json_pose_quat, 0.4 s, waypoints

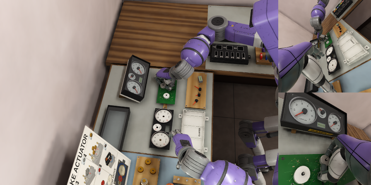R 614 -83 772, 0 0 -100, 84 -54 0, 14, tips 17 26 107, 18 66 108, 6 44 70, -10 41 61. L 496 333 922, 29 -9 -95, -18 97 -14, 96, tips 15 12 123, 21 -106 124, 4 -106 125, -13 -107 122. Camera 472 863 1996, 17 -58 -80, -98 -20 -6
{"right": {"position": [0.614, -0.083, 0.772], "rotation": [0.001, 0.878, 0.479, 0.002], "gripper": 0.014, "thumb": [0.017, 0.026, 0.107], "index": [0.018, 0.066, 0.108], "middle": [0.006, 0.044, 0.070], "ring": [-0.010, 0.041, 0.061]}, "left": {"position": [0.496, 0.333, 0.922], "rotation": [0.144, -0.099, 0.983, -0.058], "gripper": 0.096, "thumb": [0.015, 0.012, 0.123], "index": [0.021, -0.106, 0.124], "middle": [0.004, -0.106, 0.125], "ring": [-0.013, -0.107, 0.122]}}

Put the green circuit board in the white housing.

{"right": {"position": [0.614, -0.084, 0.776], "gripper": 0.000, "thumb": [0.018, 0.036, 0.103], "index": [0.020, 0.055, 0.103], "middle": [0.006, 0.044, 0.066], "ring": [-0.010, 0.041, 0.058]}}
